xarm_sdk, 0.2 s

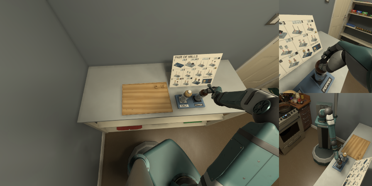R 614 335 184, 5 50 -86, 100 -10 0, 19, tips 15 28 124, 24 63 125, 6 63 125. Base. Head 62 62. Camera -30 230 885, 22 42 -88, 88 -47 0
arm.set_servo_cartesian([613.8, 335.2, 183.6, 179.7, -30.3, 84.6])
arm.set_gripper_position(173)
arm.move_thumb(14.8, 28.3, 124.4)
arm.move_index(23.7, 62.8, 125.1)
arm.move_middle(6.1, 62.7, 125.3)
base.move(0.0, 0.0, 0.0)
head.move(62.0, 61.9)

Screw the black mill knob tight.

arm.set_servo_cartesian([614.1, 335.9, 182.8, 179.8, -25.4, 89.1])
arm.set_gripper_position(149)
arm.move_thumb(14.8, 29.3, 124.4)
arm.move_index(23.7, 61.8, 125.1)
arm.move_middle(6.0, 60.8, 124.4)
